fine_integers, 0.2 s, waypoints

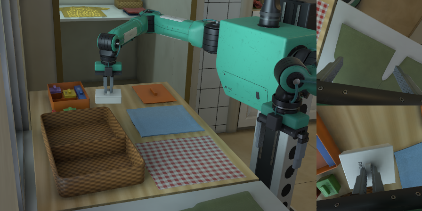R 473 -455 859, 1 0 -100, -89 46 -1, 11. L 456 424 989, 0 0 -100, 0 100 0, 110. Base. Camera 1223 975 1490, -53 -75 -40, -82 56 4
47263,-45514,85879,-16291,26752,-61,1136,45620,42424,98857,4,-31396,15,11000,0,0,0

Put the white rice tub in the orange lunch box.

49291,-47072,88223,-16724,26519,-142,8,45631,42429,98842,4,-31391,18,11000,-2,6,0
